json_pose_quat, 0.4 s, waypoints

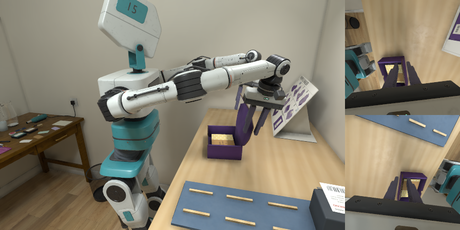R 558 -142 160, -18 17 -97, -98 1 19, 30. L 559 135 160, -19 -17 -97, 98 0 -19, 30. Base. Camera 383 -880 498, -17 92 -35, 99 16 -4
{"right": {"position": [0.558, -0.142, 0.160], "rotation": [0.005, 0.693, -0.710, -0.127], "gripper": 0.030}, "left": {"position": [0.559, 0.135, 0.160], "rotation": [0.010, -0.696, -0.706, 0.128], "gripper": 0.030}, "base": [0.000, 0.000, 0.000]}

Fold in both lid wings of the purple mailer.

{"right": {"position": [0.557, -0.140, 0.160], "rotation": [0.005, 0.693, -0.710, -0.126], "gripper": 0.000}, "left": {"position": [0.559, 0.134, 0.160], "rotation": [0.009, -0.696, -0.706, 0.128], "gripper": 0.000}}
